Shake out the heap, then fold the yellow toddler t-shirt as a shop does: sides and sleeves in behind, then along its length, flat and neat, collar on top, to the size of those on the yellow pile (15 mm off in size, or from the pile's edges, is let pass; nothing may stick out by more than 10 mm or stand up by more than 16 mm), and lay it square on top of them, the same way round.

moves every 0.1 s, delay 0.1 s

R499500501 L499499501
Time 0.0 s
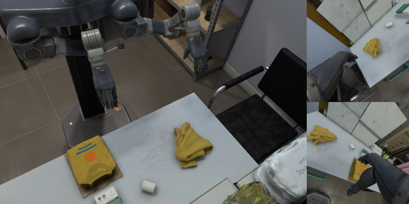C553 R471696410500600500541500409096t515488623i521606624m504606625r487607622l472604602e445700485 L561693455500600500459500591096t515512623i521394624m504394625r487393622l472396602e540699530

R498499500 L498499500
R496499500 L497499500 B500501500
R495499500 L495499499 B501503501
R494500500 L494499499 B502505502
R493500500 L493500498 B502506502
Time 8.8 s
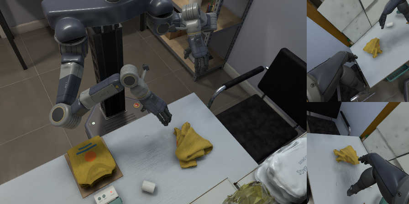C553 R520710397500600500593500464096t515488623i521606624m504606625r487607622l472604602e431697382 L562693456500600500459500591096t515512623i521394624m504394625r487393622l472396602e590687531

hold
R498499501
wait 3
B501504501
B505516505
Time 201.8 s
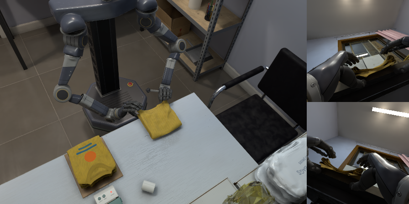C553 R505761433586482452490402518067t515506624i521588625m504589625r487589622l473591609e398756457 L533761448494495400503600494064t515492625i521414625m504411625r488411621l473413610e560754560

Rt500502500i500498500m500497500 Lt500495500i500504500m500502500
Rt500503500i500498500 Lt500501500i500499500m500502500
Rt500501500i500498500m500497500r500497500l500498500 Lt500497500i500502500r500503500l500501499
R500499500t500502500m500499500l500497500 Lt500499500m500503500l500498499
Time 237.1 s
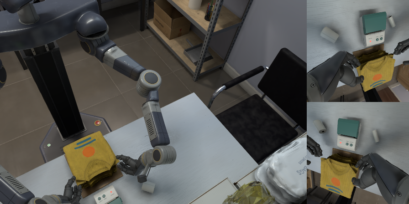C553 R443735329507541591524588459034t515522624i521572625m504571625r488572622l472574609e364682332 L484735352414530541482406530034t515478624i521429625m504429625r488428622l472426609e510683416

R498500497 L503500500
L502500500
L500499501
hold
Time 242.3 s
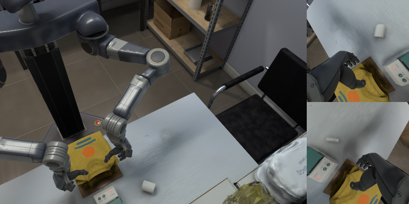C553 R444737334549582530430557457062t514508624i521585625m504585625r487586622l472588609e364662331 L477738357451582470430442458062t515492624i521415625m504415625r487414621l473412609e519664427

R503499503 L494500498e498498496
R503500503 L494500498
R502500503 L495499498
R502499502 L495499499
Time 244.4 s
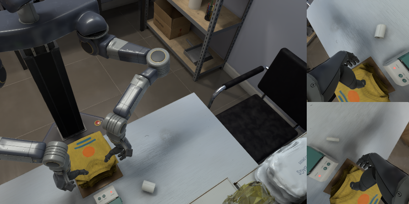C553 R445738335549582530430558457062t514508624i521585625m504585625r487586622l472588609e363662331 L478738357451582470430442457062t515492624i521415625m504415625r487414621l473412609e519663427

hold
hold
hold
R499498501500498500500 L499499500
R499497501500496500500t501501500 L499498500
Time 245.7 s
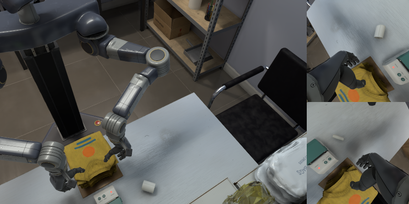C553 R443734334542581541442558443060t515510624i521584625m504585625r487585622l472587609e361660331 L477736356451582470430442457062t515492624i521415625m504415625r487414621l473412609e518661427

R499497501500488500500t500504500i500498500r500499500 L498499499
R500499500500488500500t500499500m500500501r500498500l500499500 L498499499
R501500501500487500500m500499500 L497499500
R501499501500487500500t500499500m500499500l500498500 L497500500
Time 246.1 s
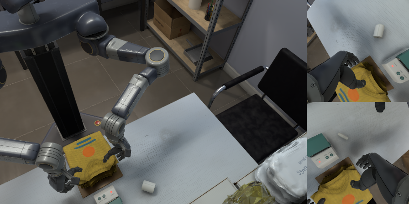C553 R442733334534581548453559434054t515513624i521582625m504583625r487583622l472585609e360660331 L476736356451582470430442458062t515492624i521415625m504415625r487414621l473412609e518661426

R501499501500487500500m500498500r500499500 L497501499
R501499501500487500500m500499500r500499500 L497501499
R501500501500487500500t500505500i500497500m500499500r500499500 L497501500
R501500501500487500500t500502500i500498500m500498500r500498500l500499500e504499500 L497501500
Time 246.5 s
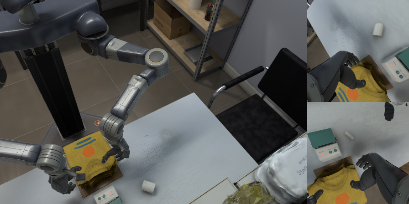C553 R442733335524581554468559426055t515512624i521582625m504582626r487582622l472583609e361661331 L475736355451582470430442458062t515492624i521415625m504415625r487414621l473412609e518662425

R501500501500487500500t500504500i500498500 L497501499
R501499501500487500500t499500500m500498500l500499500 L497501499
R502499502500488500500t499500500 L497501499
R502500502500488500500t500501500r500499500l500499500 L497500499
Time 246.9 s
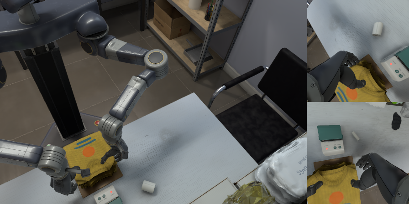C553 R442733335512581558483559421049t515516624i521579625m504580626r487580622l472582609e363662331 L474737355451582470430442458062t515492624i521415625m504415625r487414621l473412609e517662424

R502500502500488500500t501500500i500499500m500499500 L497499500
R501500502500489500500r500498500l500499500 L497499500
R501500502500490500500i500499500m500499500r500499500 L497500499
R501500502500490499500i500499500 L498500499
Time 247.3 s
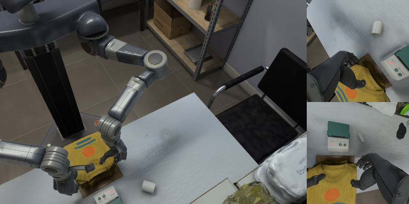C553 R443733335502581559498559419048t515516624i521579625m504579626r487579622l472581609e364663331 L473737354451582470430442458062t515492624i521415625m504415625r487414621l473412609e516663423

R501502502500490499500e505501500 L498500500
R501504502499491500500 L497500500
R501506503499492500500
R501508503500493500500 L498499500
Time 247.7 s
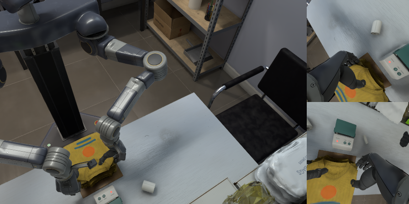C553 R443734336494581559509559420047t515515624i521578625m504578626r487578622l472581609e366663331 L472737354451582470430442458062t515492624i521415625m504415625r487414621l473412609e516663422

R500508503500494500500 L498499500
R500506503500495500500 L498499500
R500503502
hold
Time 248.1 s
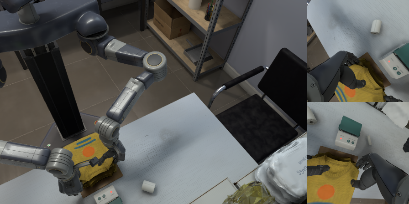C553 R444738337487581558518559421047t515515624i521578625m504578626r487578622l472581609e367665331 L471737353451582470430442458062t515492624i521415625m504415625r487414621l473412609e516663421

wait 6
R500499502
R499499503
R499500504
R499500505500499500500
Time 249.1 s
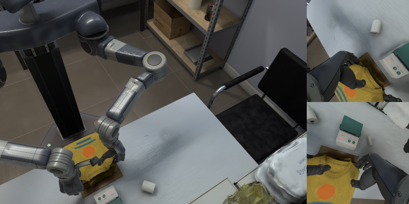C553 R444738337487581557518559421047t515515624i521578625m504578626r487578622l472581609e367665331 L471737353451582470430442458062t515492624i521415625m504415625r487414621l473412609e516663421

R499499506
R498499506
R498499505
R499499505
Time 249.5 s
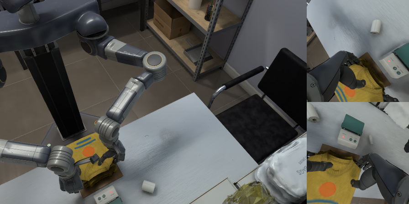C553 R443738339486581557519559421047t515515624i521578625m504578626r487578622l472581609e367666331 L471737353451582470430442458062t515492624i521415625m504415625r487414621l473412609e516663421

R499499504
R499500503
R499500502
hold
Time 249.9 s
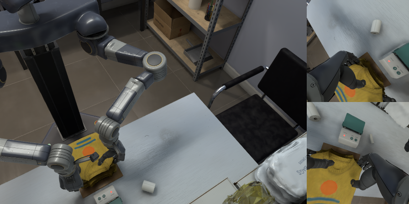C553 R443738341487581557519559421047t515515624i521578625m504578626r487578622l472581609e366665331 L471737353451582470430442458062t515492624i521415625m504415625r487414621l473412609e516663421

hold
Rt500503500i500498500m500497500r500497500l500497500
R500500500t500504500m500498500r500494500l500493500
R500500499t500503500i500497500m500497500r500497500l500498500
R500500499t500502500r500495500l500495500
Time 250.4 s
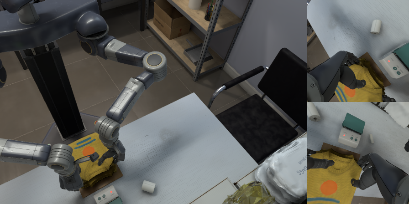C553 R443738341487581557519559421043t516518624i521576625m504576625r487574622l472576609e366666331 L471737353451582470430442458062t515492624i521415625m504415625r487414621l473412609e516663421

R499500499t500506499i500496499m500497499r500496500
R499500499t499504500i500495500m500495500r500495500l501496500
R500500499t499504500m500495500l501497500
R500499499t500503500i500496500m500496500r500497500l500496500
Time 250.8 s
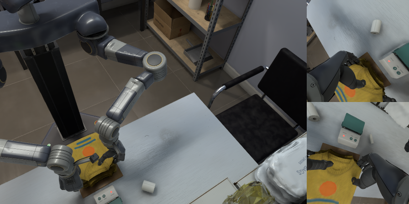C553 R443738340487581557519559421033t515523624i521571625m504571625r487569622l472572610e366666331 L471737353451582470430442458062t515492624i521415625m504415625r487414621l473412609e516663421

R500499499t500504500i500495500m500495500e501498500
R500500499t500504500i500495500m500495500r500496500l500496500e502497501
R500501499499500500500t500503500i500496500m500496500
R500500499t500504500i500495500m500495500r500495500l500496500
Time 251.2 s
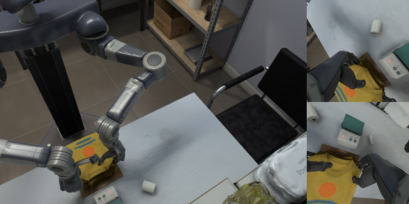C553 R443739339487581557519559421023t515527624i521565625m504565625r487566622l472568610e367665331 L471738353451582470430442458062t515492624i521415625m504415625r487414621l473412609e516663421

R500498499t500504500
R499500499t500504500i500495500m500495500r500496500l500495500
Rt500504500
R500501499t500504500i500496500m500496500r500496500l500496500
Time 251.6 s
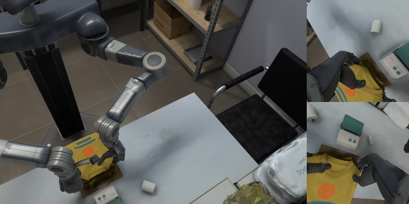C553 R443738338487581557519558421013t515532624i521560625m504560625r487561622l472563610e367665331 L471737353451582470430442458062t515492624i521415625m504415625r487414621l473412609e516664421

R500501499t500504500
R500501499t500501500i500499500m500499500r500495500l500496500
Rt500505499i500497499m500498499r500494500l500494500
Rt500508498i500495499m500497499r500494500l500494500
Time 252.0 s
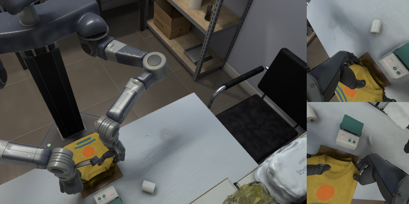C553 R443739337487581557519558421007t515535624i521557625m504557625r487556622l472558610e367665331 L471737353451582470430442458062t515492624i521415625m504415625r487414621l473412609e516664421

hold
Ri500497499
R499500500t500505499i500497499m500498500r500499499l501498500
hold
Ri500496499r500499500
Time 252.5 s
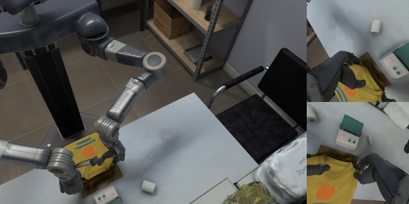C553 R443739337487581557519558421000t515540623i521554625m504555625r487551621l472552610e367666331 L471737353451582470430442458062t515492624i521415625m504415625r487414621l473412609e516664421

Rt500505498m500498499r500498500l500499500
Ri499495499
Rt500506498m500498499
hold
Rt501506498
Rl500499500
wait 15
R501499501
R501499500
R501499499
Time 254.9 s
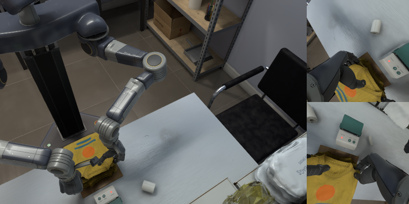C553 R444739337487581557519558421000t515540624i521554626m504554625r487549621l473550610e367666331 L471737353451582470430442458062t515492624i521415625m504415625r487414621l473412609e516664421

R501499499
R502498499
R502498498
R502498497
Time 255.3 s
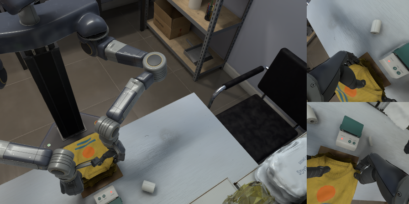C553 R444739336486581557519558421000t515540624i521554626m504554625r487549621l473550610e368666331 L471737353451582470430442458062t515492624i521415625m504415625r487414621l473412609e516664421

R502499498
R502499499
R502499499
R502499499
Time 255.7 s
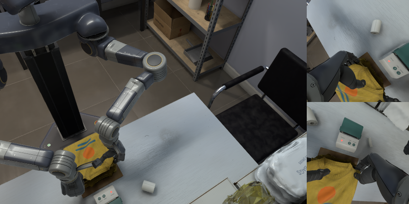C553 R446739335487581557519558421000t515540624i521554626m504554625r487549621l473550610e369666331 L471737353451582470430442458062t515492624i521415625m504415625r487414621l473412609e516664421

R501499499
hold
hold
hold
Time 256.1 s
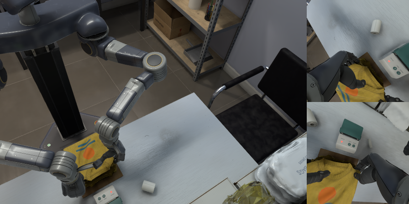C553 R446738334487581557519558421000t515540624i521554626m504554625r487549621l473550610e370666331 L471737353451582470430442458062t515492624i521415625m504415625r487414621l473412609e516664421

hold
L499499500
L499498500
L498497501
L498496501
L498495501
L498496501
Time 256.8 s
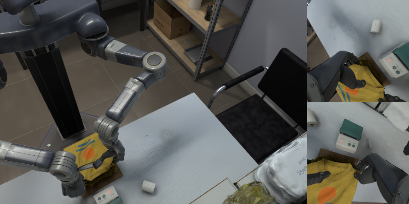C553 R446738334487581557519558421000t515540624i521554626m504554625r487549621l473550610e370666331 L471736353451582470430442458062t515492624i521415625m504415625r487414621l473412609e516663421

L498496501
L498496501
L498496501
L499497501500499499500
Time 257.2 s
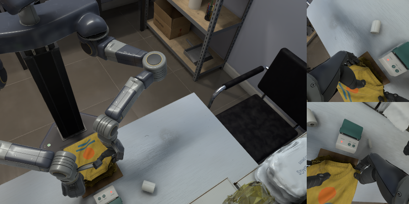C553 R446738334487581557519558421000t515540624i521554626m504554625r487549621l473550610e370666331 L470735353451582470430442458062t515492624i521415625m504415625r487414621l473412609e515662421

hold
L499499501500500500500
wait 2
L500500501
L501500501
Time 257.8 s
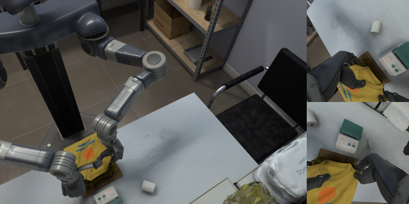C553 R446738334487581557519558421000t515540624i521554626m504554625r487549621l473550610e370666331 L470734353451582470430443457062t515492624i521415625m504415625r487414621l473412609e515662421

L506502504
L511504508
L512501512500502500500
L510497514500504500500
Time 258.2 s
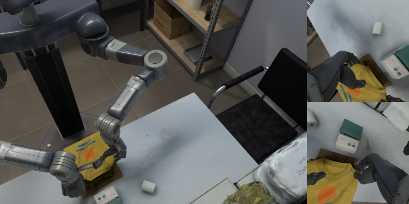C553 R446738334487581557519558421000t515540624i521554626m504554625r487549621l473550610e370666331 L473735355451582470430443457062t515492624i521415625m504415625r487414621l473412609e517663423

L503491516500507500500e506493513
L495486518500509500500e505490512
R499499501 L487484519500509500500e503490509
L480485520500509500500e501491505
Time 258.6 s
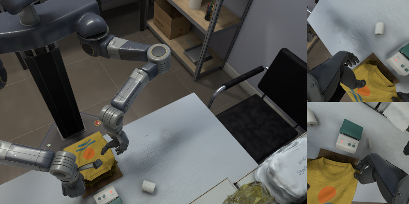C553 R446738334487581557519558421000t515540624i521554626m504554625r487549621l473550610e370666331 L473731363448582476426443465062t515492624i521415625m504415625r487414621l473412609e520660430

L476488520500510500500e500493502
L475492520500509500500e499495499
L475496519500508500500e498499496
L476499517500508500500e497499494
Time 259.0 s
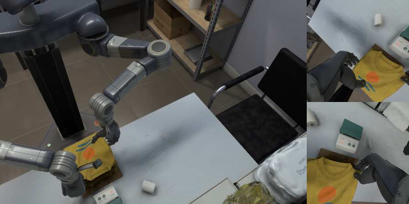C553 R446738335487581557519558421000t515540624i521554626m504554625r487549621l473550610e370666331 L463726371445582483422443476062t515492624i521415625m504415625r487414621l473412609e520656431

L478501515501507501500
L480501513501506501500
L483501511500505500500
L486502509500504500500
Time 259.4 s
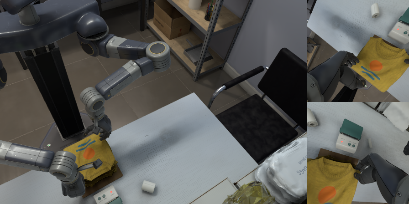C553 R446738335487581557519558421000t515540624i521554626m504554625r487549621l473550610e370666331 L454727378443582489420442484062t515492624i521415625m504415625r487414621l473412609e519656428

L492501505500502500500
L497500502
hold
hold
L500501501
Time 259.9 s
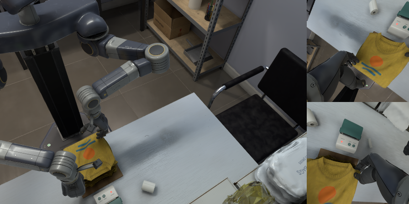C553 R446738334487581557519558421000t515540624i521554626m504554625r487549621l473550610e370666331 L451727379443582490419443486062t515492624i521415625m504415625r487414621l473412609e518657426

L500502501
L499503501
L499504501
L499504501500501500500
